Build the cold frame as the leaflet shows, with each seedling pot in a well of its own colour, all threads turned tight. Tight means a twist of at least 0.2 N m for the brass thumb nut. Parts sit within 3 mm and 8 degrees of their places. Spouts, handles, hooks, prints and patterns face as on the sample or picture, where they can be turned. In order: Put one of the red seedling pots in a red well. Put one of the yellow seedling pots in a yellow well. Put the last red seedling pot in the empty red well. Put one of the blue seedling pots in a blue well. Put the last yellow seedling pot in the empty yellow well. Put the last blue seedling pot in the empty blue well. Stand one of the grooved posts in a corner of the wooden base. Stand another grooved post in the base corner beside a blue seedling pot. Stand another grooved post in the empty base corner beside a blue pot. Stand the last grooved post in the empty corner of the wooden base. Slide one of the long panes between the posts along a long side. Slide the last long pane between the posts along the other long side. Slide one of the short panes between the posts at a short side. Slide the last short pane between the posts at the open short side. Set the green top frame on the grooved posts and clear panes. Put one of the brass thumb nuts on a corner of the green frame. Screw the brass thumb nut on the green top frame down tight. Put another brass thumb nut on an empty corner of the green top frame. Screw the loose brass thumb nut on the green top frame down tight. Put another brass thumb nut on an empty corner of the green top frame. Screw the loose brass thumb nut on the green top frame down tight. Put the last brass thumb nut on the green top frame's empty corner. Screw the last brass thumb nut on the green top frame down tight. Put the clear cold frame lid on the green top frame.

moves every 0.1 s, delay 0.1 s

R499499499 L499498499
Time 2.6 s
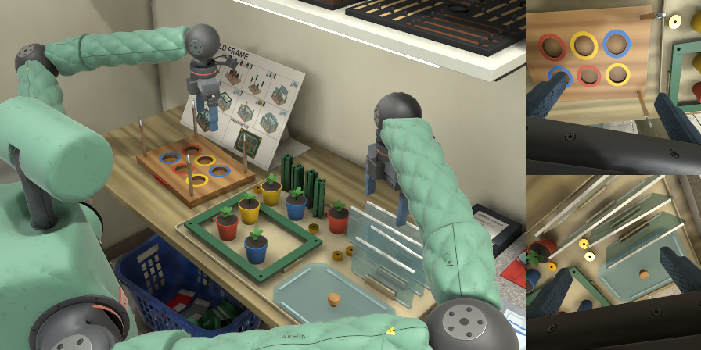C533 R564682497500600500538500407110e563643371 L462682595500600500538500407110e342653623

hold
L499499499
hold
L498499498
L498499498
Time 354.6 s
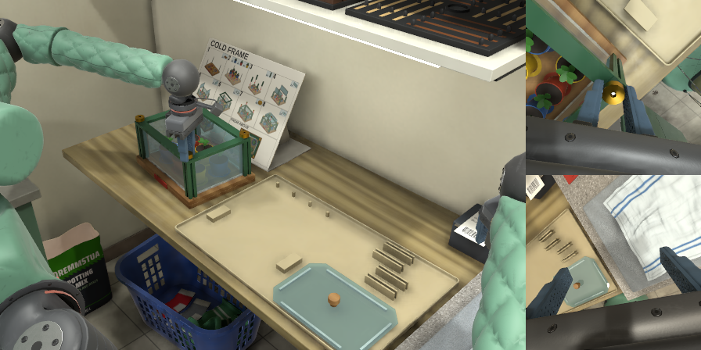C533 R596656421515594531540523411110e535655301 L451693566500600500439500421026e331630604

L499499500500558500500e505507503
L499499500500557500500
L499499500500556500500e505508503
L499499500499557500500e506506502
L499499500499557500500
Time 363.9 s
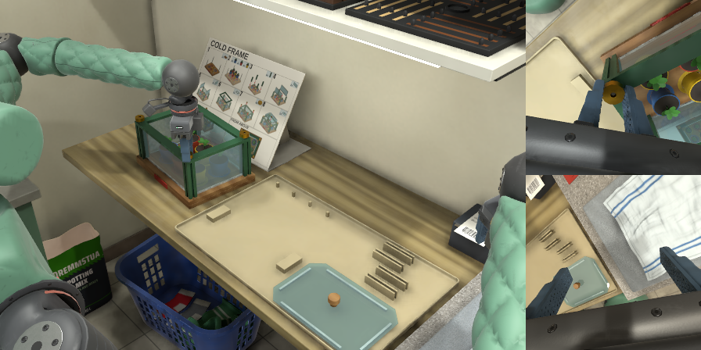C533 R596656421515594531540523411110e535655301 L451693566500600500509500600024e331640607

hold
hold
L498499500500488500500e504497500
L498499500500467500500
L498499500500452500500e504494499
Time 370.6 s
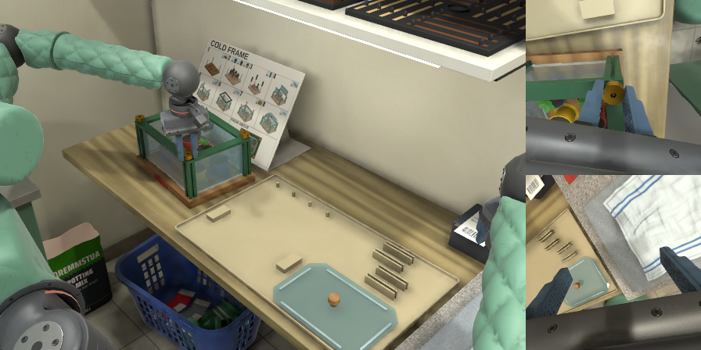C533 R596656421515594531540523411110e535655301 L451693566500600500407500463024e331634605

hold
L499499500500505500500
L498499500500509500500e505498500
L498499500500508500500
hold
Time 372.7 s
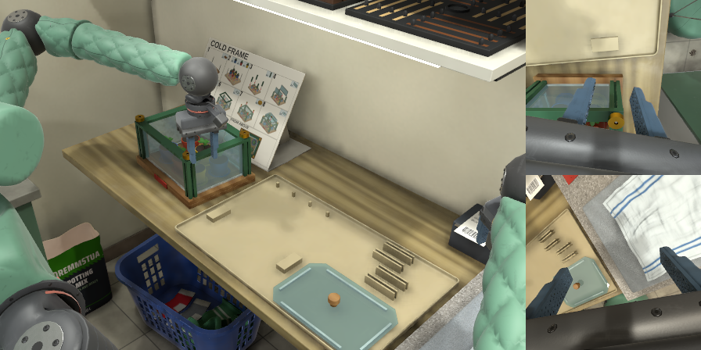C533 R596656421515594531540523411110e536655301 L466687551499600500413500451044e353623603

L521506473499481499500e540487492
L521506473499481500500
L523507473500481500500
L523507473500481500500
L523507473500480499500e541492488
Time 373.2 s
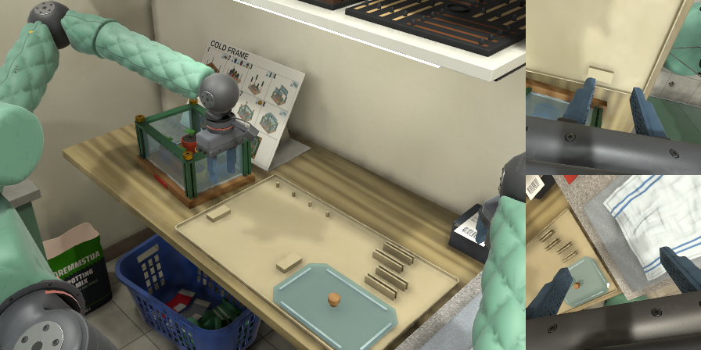C533 R596656421515594531540523411110e535654301 L479691536499600500435500424044e373616599

L521507474500481499500e539491487
L521506473500481499500e540492486
L522507472499481500500e541495485
L523507473499481500500e541496484
L522507474500481499500e539496483
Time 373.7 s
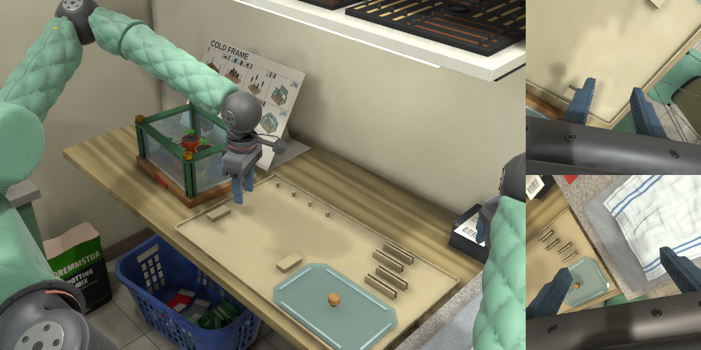C533 R596656421515594531540523411110e536654301 L491695522499600500465499406044e391611592

L522507474500481499500e539496481
L521507473500481500500e539497480
L522506472500480500500e540497479
L522506473500481499500e538499479
L522507473500481499500e537499477
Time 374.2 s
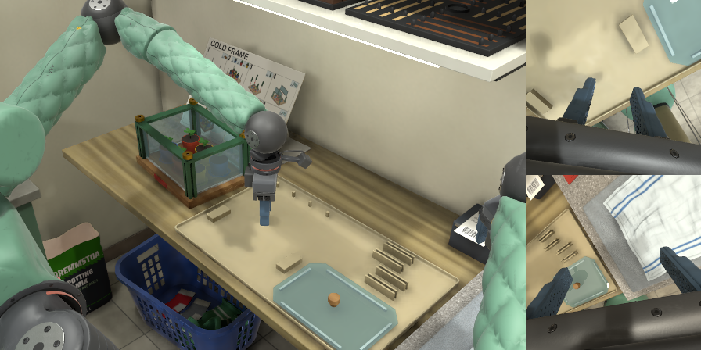C533 R596656421515594531540523411110e536654301 L504700508500600500500500400044e410607582

L522507474500481499500e536499476
L522506473500481500500e536500475
L522507473500481500500e536501474
L522507473500481499500e535502473
L522507473500481499500e534502473
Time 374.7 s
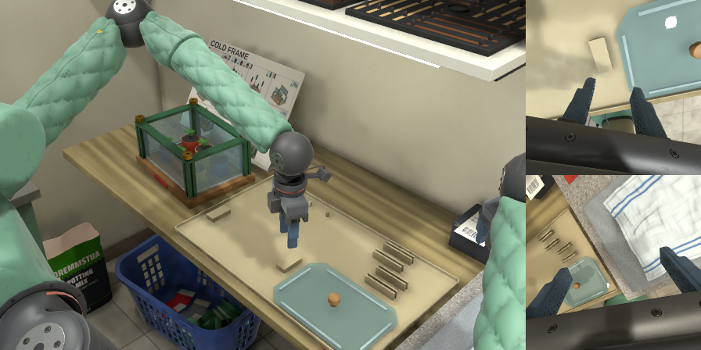C533 R596656421515594531540523411110e536654301 L516704494500600500534500406044e426605569

L522507473499481499500e533503472
L524508471499481499500e535505469
L526509470500483500500e536508468
L529510466500485500500e539511464
L525510470500490499500e534513468
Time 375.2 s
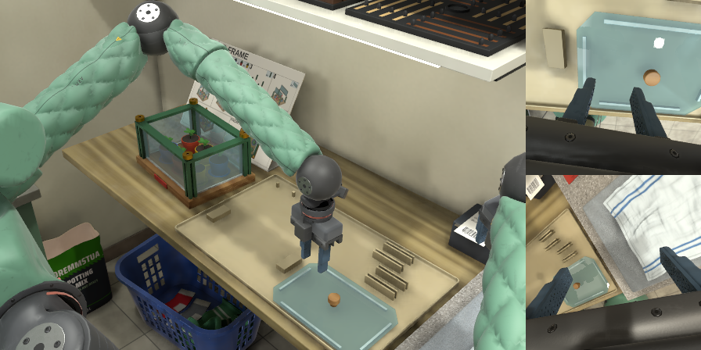C533 R596655421515594531540523411110e536654301 L530709479500600500563500422044e443605553

L518509477500495499500e526513476
L510505488500498499500
L503500495
hold
L498498500
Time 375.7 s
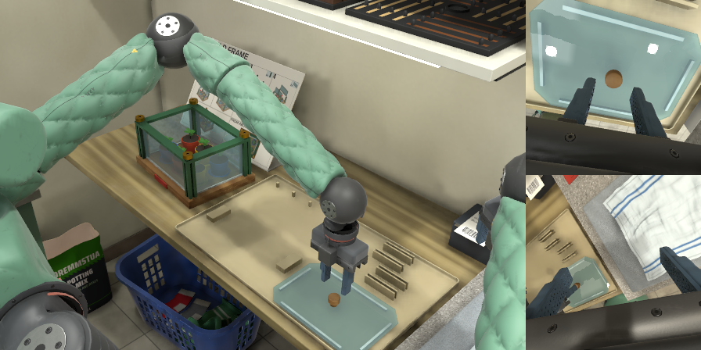C533 R596656421515594531540523411110e536654301 L538713470500600500569500427044e448607547

hold
L499503500
L498509499
L498515499
L498521499
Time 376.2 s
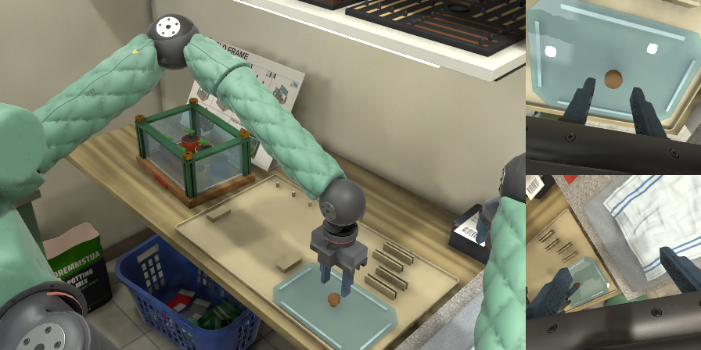C533 R596656421515594531540523411110e536654301 L538716470500600500568500427044e450609547

L498522500
L499517500e511515496
L499509500e508511496
L498503500e506508497
Le505507498
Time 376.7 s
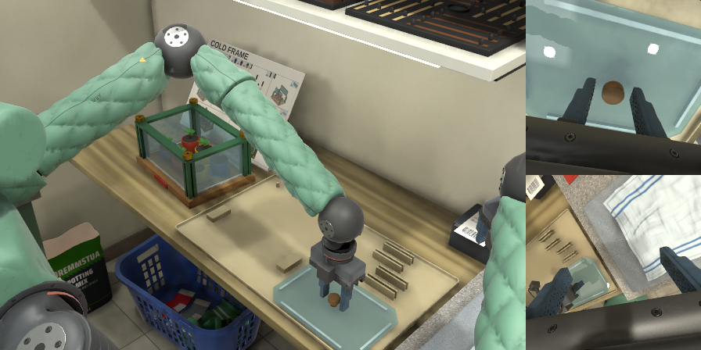C533 R596656421515594531540523411110e536654301 L538725470500600500569500427044e452613547

hold
hold
L499499500500500500460
L499498500500500500460
L499498500500500500460
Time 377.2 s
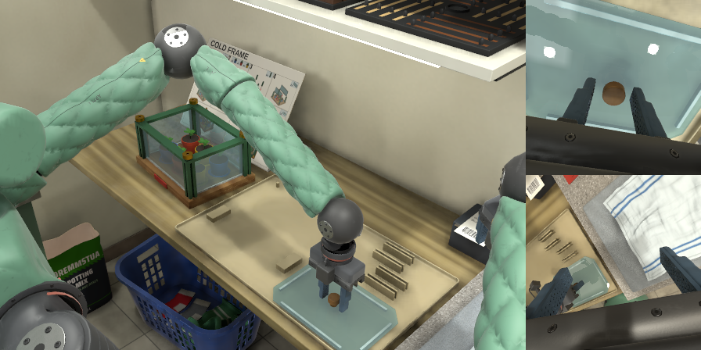C533 R596656421515594531540523411110e536654301 L537725470500600500569500427032e452613547

L498498500500500500475
L498498500
hold
L499493500
L499484500
L498471503e496493500
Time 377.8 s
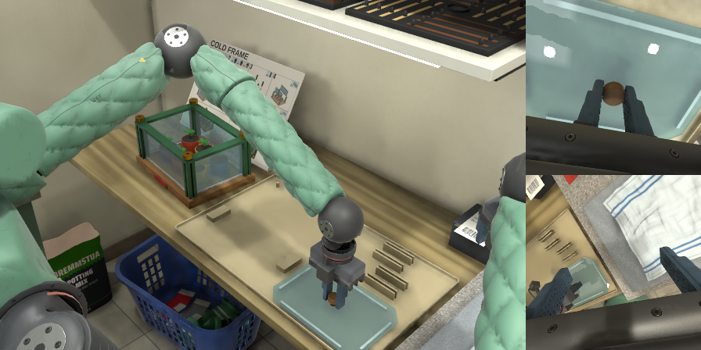C533 R596656421515594531540523411110e536654301 L537722470500600500569500427025e451612547

L495459507e490487504
L490451514e483483510
L484450522e477483516
L479456531e472485521
L475463537e469489526
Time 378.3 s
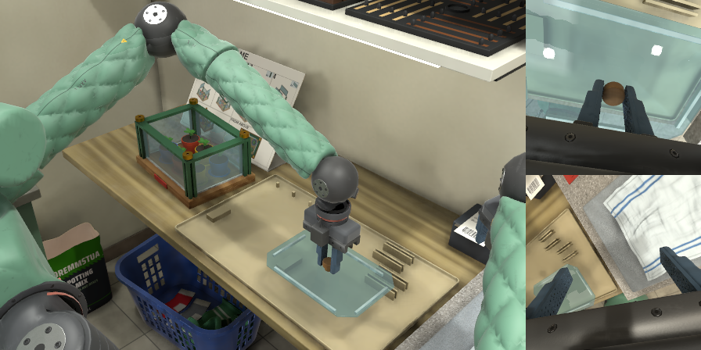C533 R596656421515594531540523411110e536654301 L530698481501600500569500427025e438601554

L473471542500501500500e467493529
L472478545e466496529
L470483546500501501500e465499529
L468486547500501501500e464502530
L469489547e463503529
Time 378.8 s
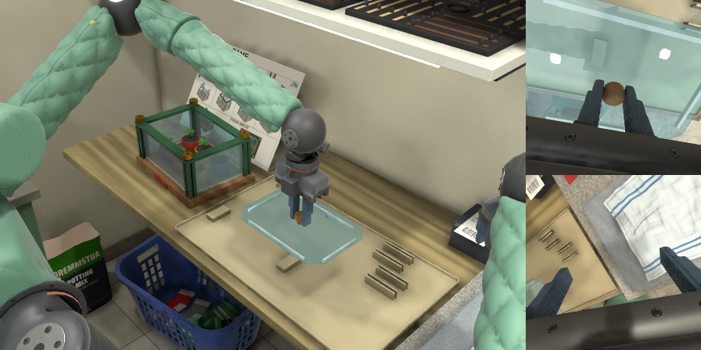C533 R596656421515594531540523411110e536654301 L515689505500600500567500426025e416597571

L469490547500501500500e463505527
L468491548e462506526
L469491548500501500500e462507524
L469490547e462508522
L469490547500501500500e461510521
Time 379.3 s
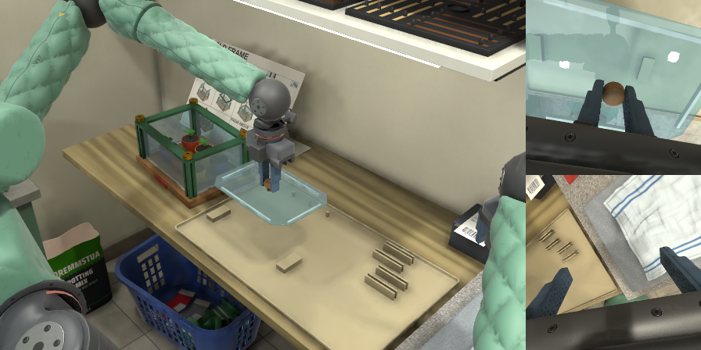C533 R596656421515594531540523411110e535654301 L501685527501600499566499425025e391598585

L468491548e460511520
L468491548500501501500e460512518
L468490548e461512516
L469490547501501500500e462512514
L469490548501501500500e461513513
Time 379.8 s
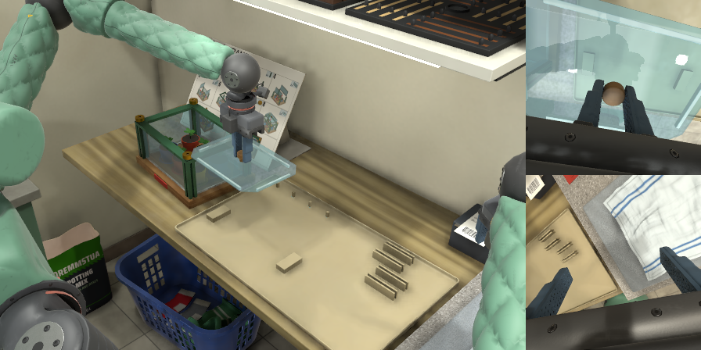C533 R596655421515594531540523411110e535654301 L484681552500600499565499424025e366603594

L468491548500501500500e462514511
L468491548500501500500e462515510
L469491548500501500500e465514508
L468492549e466515507
L469492548500501500500e470515505
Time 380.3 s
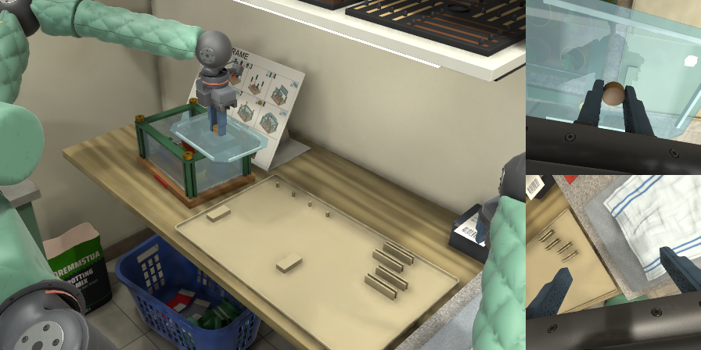C533 R596655421515594531540523411110e535654301 L468677577500600499563499422025e343611598

L469495548e470517505
L468499548501501500500e472518504
L469505547e475518504
L472513542e480519504
L479518531e488516504
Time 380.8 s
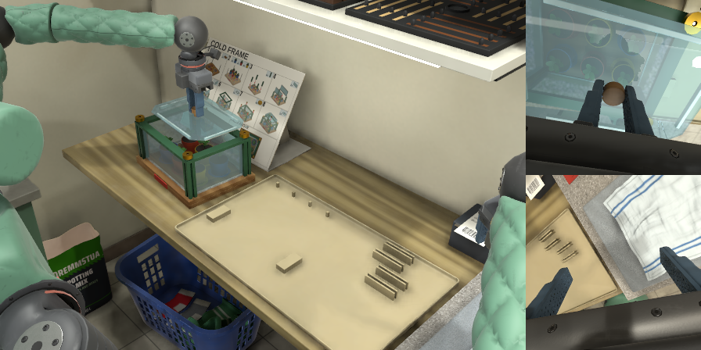C533 R596655421515594531540523411110e535654301 L452679601500600499562499421025e325621600

L488520517
L495514506
L498506501
hold
hold
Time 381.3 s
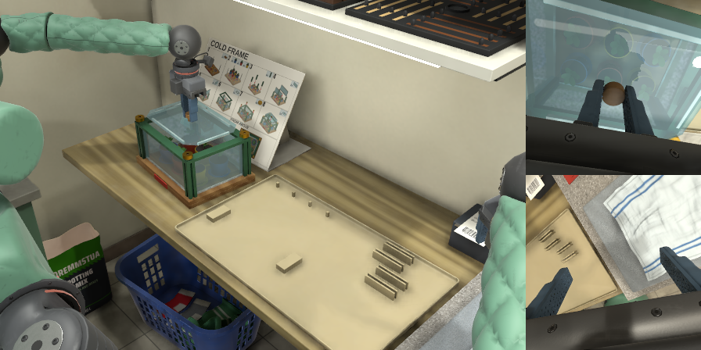C533 R596656421515594531540523411110e535654301 L449686606500600500562500422025e322624601

hold
L499502499
L499506499
L498509499
L498508499
L498508499
